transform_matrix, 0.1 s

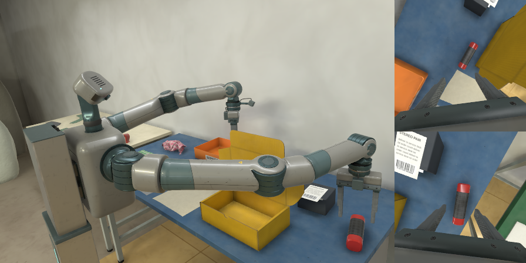R 690 -659 94, 0 0 -100, 40 -92 0, 87. L 655 -94 233, -8 -4 -100, -70 -71 9, 91. Base. Camera -232 -1106 751, 53 79 -31, 80 -58 -11
right matrix: 0.916 0.401 -0.003 0.690 0.401 -0.916 -0.003 -0.659 -0.004 0.001 -1.000 0.094; gripper: 0.087
left matrix: 0.709 -0.701 -0.082 0.655 -0.705 -0.708 -0.042 -0.094 -0.029 0.087 -0.996 0.233; gripper: 0.091
base: 0.000 0.000 0.000

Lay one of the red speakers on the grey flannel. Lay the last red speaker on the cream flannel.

right matrix: 0.916 0.401 -0.004 0.691 0.401 -0.916 0.001 -0.659 -0.004 -0.002 -1.000 0.081
left matrix: 0.561 -0.821 -0.104 0.657 -0.828 -0.560 -0.036 -0.109 -0.029 0.107 -0.994 0.211; gripper: 0.088
